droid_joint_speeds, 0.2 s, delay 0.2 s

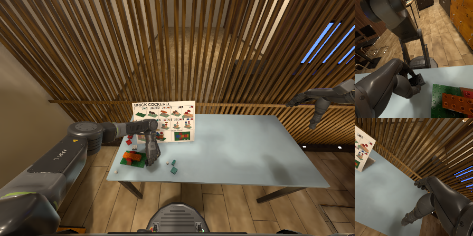R joints 31 102 -22 110 -88 60 -162, 395 -470 444, 0 0 -100, 100 0 0, 96, tips 15 -12 123, 21 106 124, 4 106 125, -13 107 122, -28 104 102. L joints 68 19 -108 56 115 -88 -119, 375 167 77, -14 21 -97, 92 40 -4, 15, tips 16 -26 124, 15 -67 125, 7 -44 65, -10 -41 58, -22 -41 53. Torso joints 385. Base. Head 0 46. Camera 72 -2 758, 69 0 -72, 0 -100 0

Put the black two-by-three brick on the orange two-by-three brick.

[0.00, 0.00, -0.01, 0.00, 0.00, -0.01, 0.00, 0.00, 0.000, 0.000, 0.000, 0.000, 0.000, 0.000, 0.000, 0.000, 0.000, 0.000, 0.000, 0.000, 0.000, 0.000, 0.000, 0.02, -0.20, -0.36, -0.67, -0.47, -0.38, -1.18, 1.00, 0.003, -0.030, -0.008, 0.005, 0.024, -0.008, 0.000, 0.000, 0.000, -0.005, -0.003, -0.001, 0.000, 0.000, 0.000, 0.001, 0.000, 0.000, 0.00, 0.00, 0.00]
